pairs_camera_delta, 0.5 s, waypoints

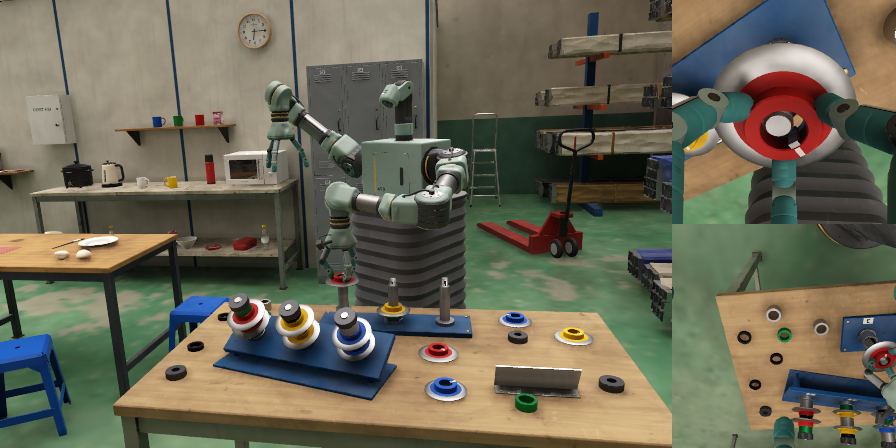R -183 -203 1819, 5 98 21, 70 12 -70, 142, tips 0 -82 147, 71 41 147, -71 41 147. L 19 154 1579, 5 98 21, -98 0 21, 45, tips 0 30 146, 27 -15 146, -26 -15 145. Base. Camera 647, -5 -98 -21

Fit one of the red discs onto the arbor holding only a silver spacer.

R: position x=+0 y=+0 z=+0 | L: position x=+2 y=+11 z=-2 rotation rx=+0.1 ry=+1.5 rz=+0.3 grip=-14 thumb thumb_x=+0 thumb_y=-26 thumb_z=-12 index index_x=-31 index_y=+19 index_z=-19 middle middle_x=+33 middle_y=+18 middle_z=-19 | base forward=+0 left=+0 turn_left=+0.0
